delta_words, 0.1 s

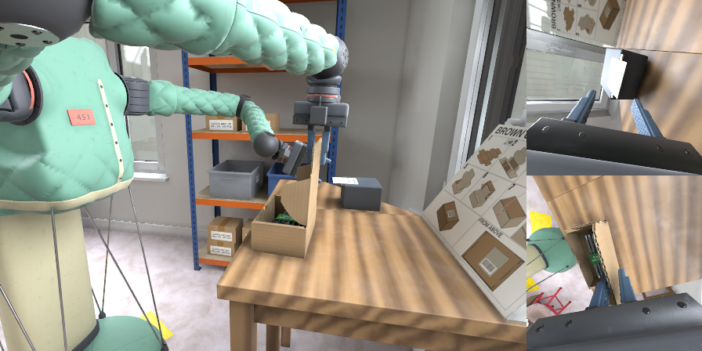R 120 115 630, -4 100 1, 95 4 -30, 16. L 197 211 930, 91 37 -20, -36 93 8, 64. Base. Camera 1110, 0 24 97, 100 -1 0

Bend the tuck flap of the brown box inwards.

R right 0 close 16 L right 0 B500500500
